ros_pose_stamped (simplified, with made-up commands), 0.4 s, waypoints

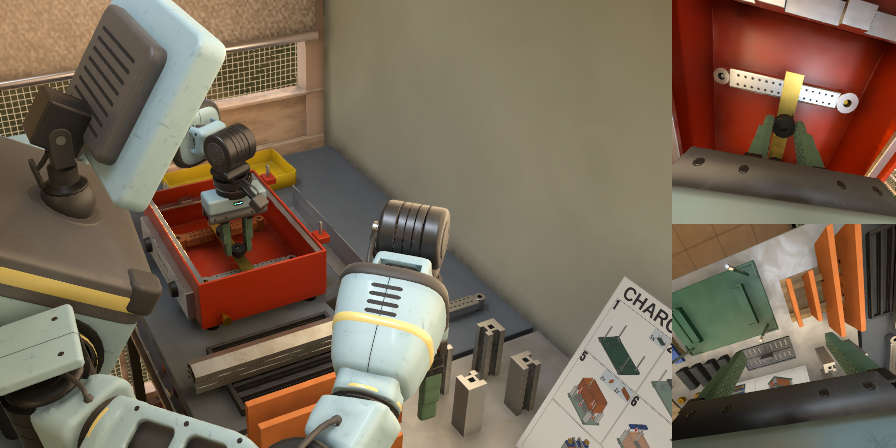R 477 -318 242, 0 0 -100, 0 100 0, 110. L 427 285 78, 1 0 -100, -100 -7 -1, 29. Base. Camera 107 -1007 943, 32 79 -53, 93 -37 0
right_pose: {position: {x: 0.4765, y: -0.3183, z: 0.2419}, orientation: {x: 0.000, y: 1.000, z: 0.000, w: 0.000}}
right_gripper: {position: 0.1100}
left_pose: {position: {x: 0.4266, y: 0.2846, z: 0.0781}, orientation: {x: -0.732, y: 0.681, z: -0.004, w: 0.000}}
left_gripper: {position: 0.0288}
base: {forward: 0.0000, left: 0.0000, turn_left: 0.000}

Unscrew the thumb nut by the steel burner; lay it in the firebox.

right_pose: {position: {x: 0.4766, y: -0.3185, z: 0.2420}, orientation: {x: 0.000, y: 1.000, z: 0.000, w: 0.000}}
left_pose: {position: {x: 0.4265, y: 0.2846, z: 0.0780}, orientation: {x: -0.738, y: 0.674, z: 0.000, w: -0.001}}
left_gripper: {position: 0.0408}
base: {forward: -0.0001, left: 0.0000, turn_left: 0.000}
